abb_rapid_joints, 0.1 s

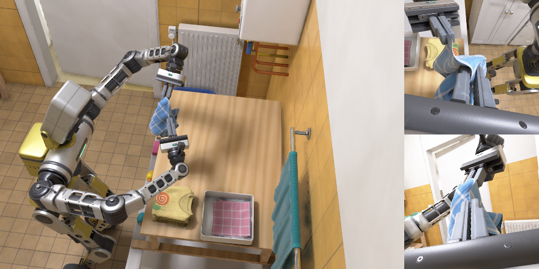R joints 102 11 -103 66 -139 -64 71, 447 141 1231, -38 85 35, 92 39 4, 2. L joints 125 55 -89 74 -28 102 -56, 406 223 1258, -12 -76 -64, -99 16 0, 7. Torso joints 369. Base. Camera 720 -892 2484, -8 62 -78, 98 18 4
T_ROB_R: MoveAbsJ [101.6,10.6,-103.0,66.5,-139.1,-64.3,70.8], vmax, fine, tool0;
T_ROB_R: g_MoveTo 2.2;
T_ROB_L: MoveAbsJ [124.7,55.0,-89.2,73.9,-28.0,101.6,-55.9], vmax, fine, tool0;
T_ROB_L: g_MoveTo 7.5;
Set_torso [369.5];
Set_base [0.0,0.0,0.0];

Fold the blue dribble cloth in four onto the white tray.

T_ROB_R: MoveAbsJ [105.7,13.0,-105.5,69.0,-139.8,-58.3,73.1], vmax, fine, tool0;
T_ROB_R: g_MoveTo 0.2;
T_ROB_L: MoveAbsJ [125.5,53.6,-91.7,70.1,-29.0,100.7,-56.6], vmax, fine, tool0;
T_ROB_L: g_MoveTo 5.3;
Set_torso [370.7];
Set_base [0.0,0.1,0.0];
